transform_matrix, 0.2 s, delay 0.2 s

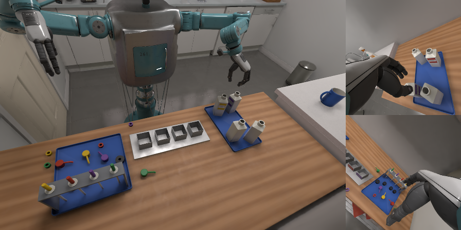R 373 -416 395, 0 0 -100, 100 0 0, 96, tips 15 -12 123, 21 106 124, 4 106 125. L 508 308 242, 0 0 -100, -82 -57 0, 33, tips 15 -23 124, 24 -71 125, 6 -71 125. Base. Camera 959 -300 710, -57 35 -75, 42 90 10
right matrix: -0.002 1.000 0.002 0.373 1.000 0.002 0.004 -0.416 0.004 0.002 -1.000 0.395; gripper: 0.096; thumb: 0.015 -0.012 0.123; index: 0.021 0.106 0.124; middle: 0.004 0.106 0.125
left matrix: 0.570 -0.822 0.000 0.508 -0.822 -0.570 -0.004 0.308 0.004 0.002 -1.000 0.242; gripper: 0.033; thumb: 0.015 -0.023 0.124; index: 0.024 -0.071 0.125; middle: 0.006 -0.071 0.125
base: 0.000 0.000 0.000

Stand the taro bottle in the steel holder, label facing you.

right matrix: -0.001 1.000 0.002 0.373 1.000 0.001 0.003 -0.416 0.003 0.002 -1.000 0.395
left matrix: 0.687 -0.726 0.001 0.508 -0.726 -0.687 0.004 0.366 -0.002 -0.004 -1.000 0.179; gripper: 0.035; thumb: 0.015 -0.022 0.124; middle: 0.006 -0.072 0.125
